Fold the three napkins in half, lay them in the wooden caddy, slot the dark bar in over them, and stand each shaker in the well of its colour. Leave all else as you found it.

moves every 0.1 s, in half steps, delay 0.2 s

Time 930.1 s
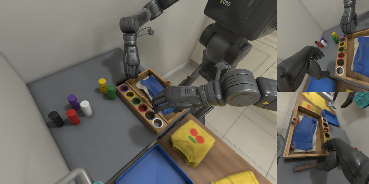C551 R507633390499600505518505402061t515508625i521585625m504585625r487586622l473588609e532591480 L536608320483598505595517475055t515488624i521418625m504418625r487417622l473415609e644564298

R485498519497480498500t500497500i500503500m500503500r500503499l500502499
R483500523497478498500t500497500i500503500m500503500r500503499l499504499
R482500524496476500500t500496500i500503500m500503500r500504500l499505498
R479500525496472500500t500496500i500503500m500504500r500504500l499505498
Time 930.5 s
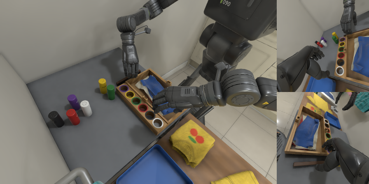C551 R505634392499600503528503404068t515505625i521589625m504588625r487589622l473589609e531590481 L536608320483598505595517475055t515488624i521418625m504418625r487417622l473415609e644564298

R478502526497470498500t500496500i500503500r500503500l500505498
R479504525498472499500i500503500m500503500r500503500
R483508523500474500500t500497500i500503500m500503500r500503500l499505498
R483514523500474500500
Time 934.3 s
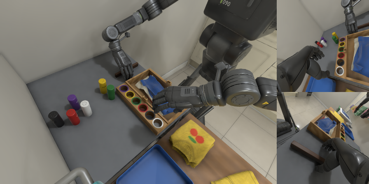C551 R496651406503600497567496426074t515502625i521591626m504590625r487589621l472591609e529589475 L536608320483598505595517475055t515488624i521418625m504418625r487417622l473415609e644564298

R505498518502500501500t500506500i500496500m500495500r500495500l500495500
R504498519502500504500i500496500m500495500r500496500l500496500
R504498517t500506500i500496500m500495500r500495500l500496500
R506498516t500504500i500496500m500495500r500496500l500497500
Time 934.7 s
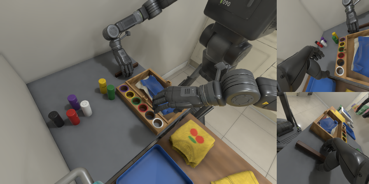C551 R496651409502600499567498426062t515508625i521586626m504584625r487583621l473585609e530589478 L536608320483599505595517475055t515488624i521418625m504418625r487417622l473415609e644564298

R506498513t500506500i500495500m500495500r500495500l500496500
R505498510502500501500t500504500i500495500m500495500r500496500l500496500
R505498508t500504500i500495500
Rt500500499i500499500m500499500
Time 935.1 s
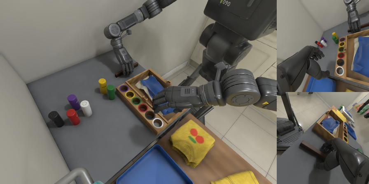C551 R496651413500600500567500426050t515514625i521581626m504577626r487578621l472580609e531589481 L536608320483599505595517475055t515488624i521418625m504418625r487417622l473415609e644564298

Rt500507499i500496499m500498499
R502498501t500502500i500498500m501500500
Rt500504500i500495500m500498500r500497500l500497500
Rt500503500i500498500
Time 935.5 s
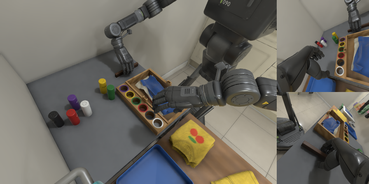C551 R497651413500600500567500426042t515518624i521576625m504574625r487575622l472577609e531589482 L536608320483599505595517475055t515488624i521418625m504418625r487417622l473415609e644564298

Rt501511498i500494499m500496499
Rt500501500i500499500m500499500
Rt500505500i500496500m500498500r500497500l500497500
Rt499497501i500500501r500498500l500498500
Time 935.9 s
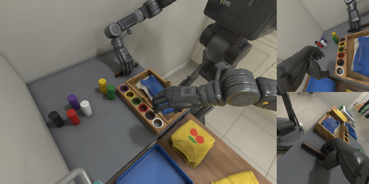C551 R497651413500600500567500426032t515524624i521571625m504572625r487572621l472575609e531589482 L536608320483599505595517475055t515488624i521418625m504418625r487417622l473415609e644564298

Rt500503500i500498500r500498500l500498500
Rt501511497i500493498m500496499
Rt500502500i500497500m500496500r500496500l500496500
Rt500502500i500497500m500499500r500497500
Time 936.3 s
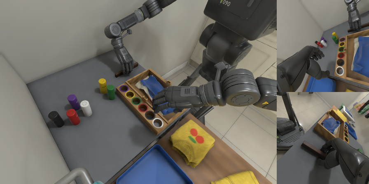C551 R497651413500600500567500426029t515526624i521569626m504570625r487570621l472572609e531589482 L536608320483599505595517475055t515488624i521418625m504418625r487417622l473415609e644564298

Rt499495502i500501501m500500501l500498500
Rt500502500i500498500m500499500
Rt501509498i500495499m500496500r500497500l500497500
Rt500501500i500498500
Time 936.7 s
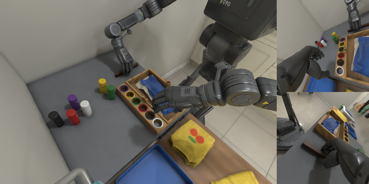C551 R497651413500600500567500426022t515529624i521565625m504567625r487567621l472569609e531589482 L536608320483599505595517475055t515488624i521418625m504418625r487417622l473415609e644564298

Rt500504499i500497499m500499499r500495500l500495500
Rt500508498i500495499m500498499r500495500l500495500
Rt501516495i499491498m500496499r500498500l500498500
Rt501516494i499490497m500496499r501497499l501497500
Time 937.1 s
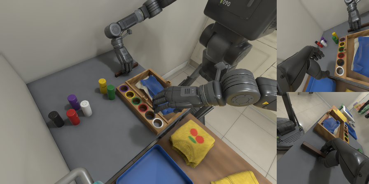C551 R497651413500600500567500426013t516534623i521562625m504564624r487563622l472564609e531589482 L536608320483599505595517475055t515488624i521418625m504418625r487417622l473415609e644564298

Rt501516494i499489496m500496499r501496499
Ri500488496m500496499l500497500
Rt502516494m500496499
Rt502517494
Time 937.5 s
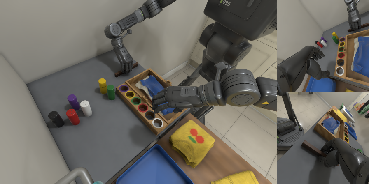C551 R497651413500600500567500426009t516537623i521561625m504562624r488561622l473561610e531589482 L536608320483599505595517475055t515488624i521418625m504418625r487417622l473415609e644564298

hold
hold
hold
R502490501
R501480498
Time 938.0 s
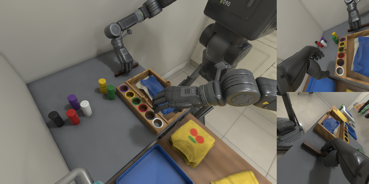C551 R497651413500600500567500426009t516537623i521560625m504561624r488561622l472560610e531589482 L536608320483599505595517475055t515488624i521418625m504418625r487417622l473415609e644564298

R500470496
R502466494
R503464492
R505462489
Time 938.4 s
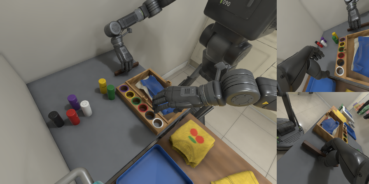C551 R497648413500600500567500426009t516537623i521561625m504561624r488560622l472560610e530589483 L536608320483599505595517475055t515488624i521418625m504418625r487417622l473415609e644564298

R507464485
R507464481
R513464473
R516464463e491492485
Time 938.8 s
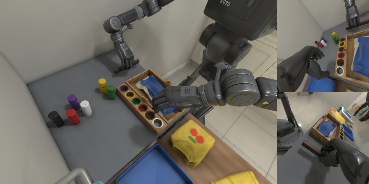C551 R497641411500600500567501426009t516537623i521561625m504561624r488560622l472560610e529587483 L536608320483599505595517475055t515488624i521418625m504418625r487417622l473415609e644564298

R524468456500502500500e491494480
R530470453
R535476453
R538482455
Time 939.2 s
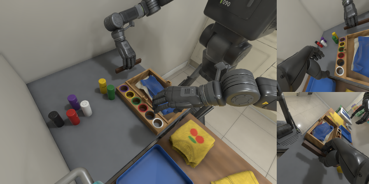C551 R500635404500600500567501425009t516537623i521561625m504561624r488560622l472560610e528586480 L536608320483599505595517475055t515488624i521418625m504418625r487417622l473415609e644564298

R541486458
R544488457498502499500
R544492457t500516493i499487495m501496498r500497499
R547492456
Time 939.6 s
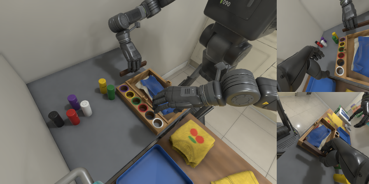C551 R508631394500600500566501425009t516537623i521561625m504561624r488560622l472560610e528587476 L536608320483598505595517475055t515488624i521418625m504418625r487417622l473415609e644564298

R549492457
R549494457
R545496460
R544498461
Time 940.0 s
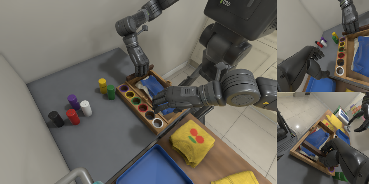C551 R517630385500600500566500425009t516537623i521560625m504561624r488560622l472560610e529589471 L536608320483599505595517475055t515488624i521418625m504418625r487417622l473415609e644564298

R541500465500502500500
R541500465
R539502468
R537502472
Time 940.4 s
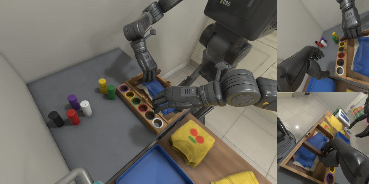C551 R525630377500600500565500424009t516537623i521560625m505561624r488560622l472560610e531591465 L536608320483598505595517475055t515488624i521418625m504418625r487417622l473415609e644564298

R533502474
R530502476
R526502481
R525502483
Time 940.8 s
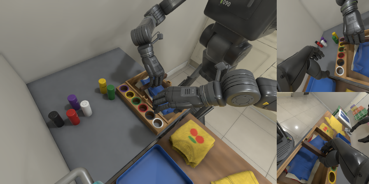C551 R533631370500600500565500424009t516537623i521560625m505561624r488560622l472560610e533593460 L536608320483598505595517475055t515488624i521418625m504418625r487417622l473415609e644564298

R521502485
R518502487
hold
R504498500
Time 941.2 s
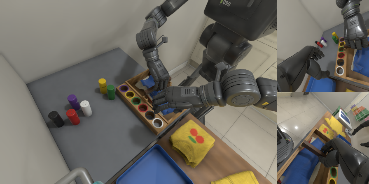C551 R538632366500600500565500424009t516537623i521560625m505561624r488560622l472560610e535594457 L536608320483598505595517475055t515488624i521418625m504418625r487417622l473415609e644564298

hold
R501498503
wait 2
R499498502500498500500
R499500502500496500500
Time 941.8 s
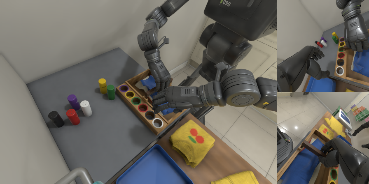C551 R539632365500600500565500424009t516537623i521560625m505561624r488560622l472560610e535594456 L536608320483598505595517475055t515488624i521418625m504418625r487417622l473415609e644564298

R497502501500494500500
R497502501
R496500502499496502500
hold
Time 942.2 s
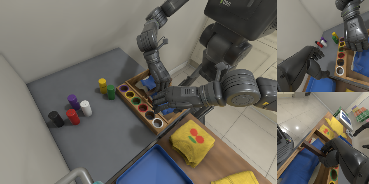C551 R538633365500600501567500426009t516537623i521560625m505561624r488560622l472560610e535594456 L536608320483598505595517475055t515488624i521418625m504418625r487417622l473415609e644564298

hold
hold
R499498502500498500500
R499500502500496500500
hold
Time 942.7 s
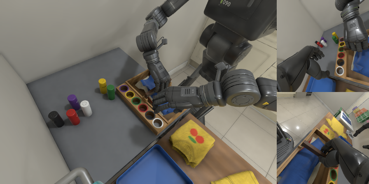C551 R538633365499600500568500427009t516537623i521560625m505561624r488560622l472560610e535593455 L536608320483598505595517475055t515488624i521418625m504418625r487417622l473415609e644564298

R501500503
R501502503
R501504503
R501506503
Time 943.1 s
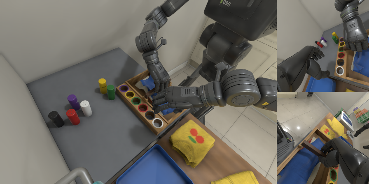C551 R538633365499600500569501428009t516537623i521560625m505561624r488560622l472560610e535593455 L536608320483598505595517475055t515488624i521418625m504418625r487417622l473415609e644564298

R501506503
hold
hold
hold
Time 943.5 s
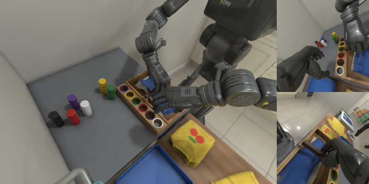C551 R537635365500600500569501428009t516537623i521560625m505561624r488560622l472560610e535593455 L536608320483598505595517475055t515488624i521418625m504418625r487417622l473415609e644564298

R501502503
R501506503
R501508503t500516494m500497499
R501512503
R501514503
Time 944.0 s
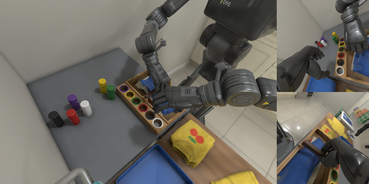C551 R538635365500600500569500428008t516536623i521560625m505561624r488560622l472560610e535594455 L537608320483598505595517475055t515488624i521418625m504418625r487417622l473415609e644564298

hold
hold
R501510503
hold
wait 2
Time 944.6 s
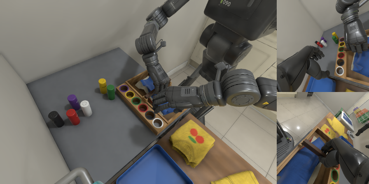C551 R538636365500600500569500428008t516536623i521560624m505560624r488560621l472560610e536594455 L536608320483598505595517475055t515488624i521418625m504418625r487417622l473415609e644564298

R501504503
R501498503
R501496503
R502496504500502500500
hold
R503496502
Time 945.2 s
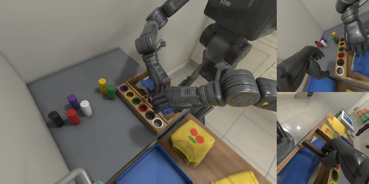C551 R538636365500600500569501428009t516536623i521560625m504560624r488560621l472560610e536594454 L536608320483598505595517475055t515488624i521418625m504418625r487417622l473415609e644564298

hold
hold
R501498503497502501500
R501500503496502502500
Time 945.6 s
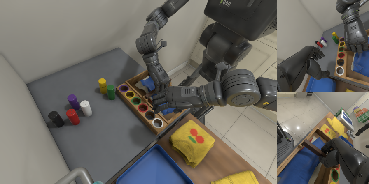C551 R538635365500600500569501427009t516536623i521560625m504560624r488560621l472560610e536594455 L537608320483598505595517475055t515488624i521418625m504418625r487417622l473415609e644564298

R501502506495500504500
R502502504
R502502504498500503500
R502500501499500502500
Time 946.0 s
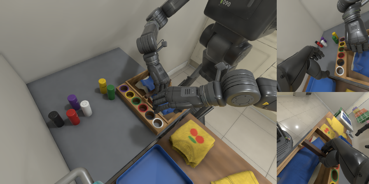C551 R538636365498600498568500427009t516536623i521560625m504560624r488560621l472560610e536595456 L536608320483598505595517475055t515488624i521418625m504418625r487417622l473415609e644564298

hold
hold
hold
R501500503
R501502503499500502500
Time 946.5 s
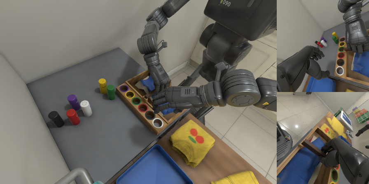C551 R538636365497600497568500427009t516536623i521560625m504560624r488560621l472560610e536595456 L536608320483598505595517475055t515488624i521418625m504418625r487417622l473415609e644564298

R502504504498500503500
hold
R501500503
Rt502517494
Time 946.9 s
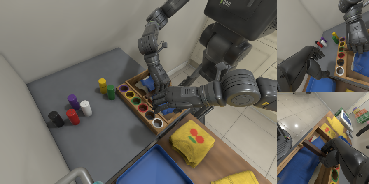C551 R538637365496600497568501427009t516536623i521560625m504560624r488560621l472560610e537595457 L536608320483598505595517475055t515488624i521418625m504418625r487417622l473415609e644564298

R501500503
hold
hold
Rt501512496i499491497m500499500r500499500
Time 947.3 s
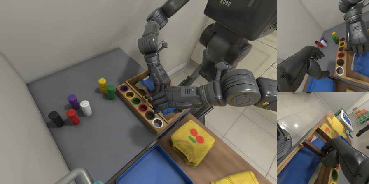C551 R538637365495600497568501427009t516536623i521560625m504560624r488560621l472560610e537595457 L536608320483598505595517475055t515488624i521418625m504418625r487417622l473415609e644564298

Rt501508498i500493498m499500500
R501498503t500504499i500497499m499500500
Rt500501500i501500500m500499500r500500499
Rt500500499i500501500m501501500r500501500l500501500
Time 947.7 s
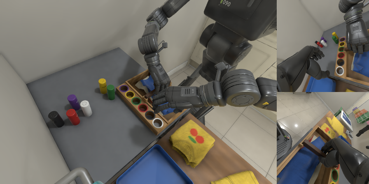C551 R538637365495600496568501427010t516535623i521560625m504561624r488560622l472560610e537595457 L536608320483598505595517475055t515488624i521418625m504418625r487417622l473415609e644564298

Rt500499500i500501500m501502500r500502500l500502500
Ri500501500r500502500l500502500
Ri500501500
Rt500497500i500503500m500503500r500504500l500504500
Rm500502500
Rt500496500m500502500r500505500l500505500
